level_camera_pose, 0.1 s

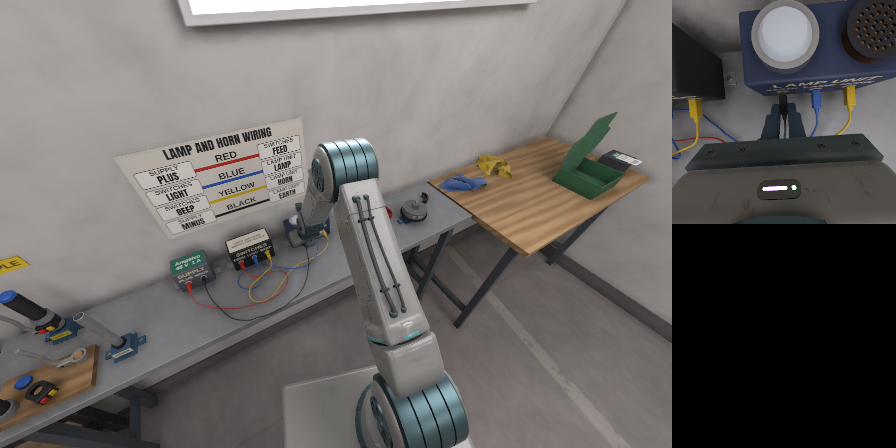R -125 727 641, -22 88 41, 87 -1 49, 11. Camera 780, 0 70 71, 100 0 0
R469682410478588541587499549011

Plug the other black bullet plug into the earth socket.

R468682412478588542587499549000
